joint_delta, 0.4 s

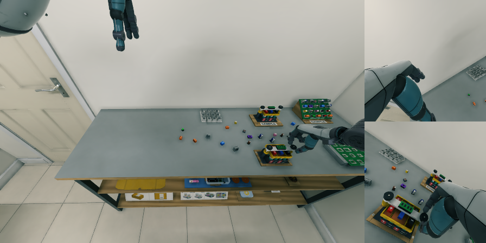R joints 57 97 -61 114 64 -33 35, 554 -564 114, 0 0 -100, 100 0 0, 15, tips 20 33 154, 25 83 155, 9 55 88. L joints 110 42 -50 113 69 -111 57, 655 159 553, 0 0 -100, -100 0 0, 119, tips 21 14 152, 30 -130 154, 6 -130 154. Torso joints 498. Base. Camera 186 -1 648, 72 -1 -70, -2 -100 0

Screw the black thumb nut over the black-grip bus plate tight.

R500500500500500500500485t483511499i517489499m500500500 B500500500
